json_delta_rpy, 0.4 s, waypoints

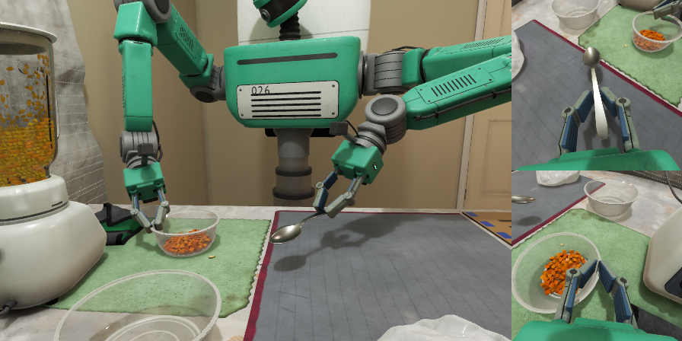R 564 -136 52, 60 56 -56, 60 -78 -14, 4. L 474 163 80, 60 -45 -66, -51 -85 12, 13. Base. Camera 1014 226 266, -92 -33 -21, -33 94 -3

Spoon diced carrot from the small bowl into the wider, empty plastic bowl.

{"right": {"position": {"x": -0.2, "y": 0.2, "z": 0.2}, "grip": 0.00}, "left": {"position": {"x": -13.6, "y": -77.3, "z": 60.6}, "rotation": {"roll": -2.0, "pitch": 24.2, "yaw": 14.3}, "grip": 0.06}, "base": {"forward": 0.0, "left": -0.1, "turn_left": 0.0}}
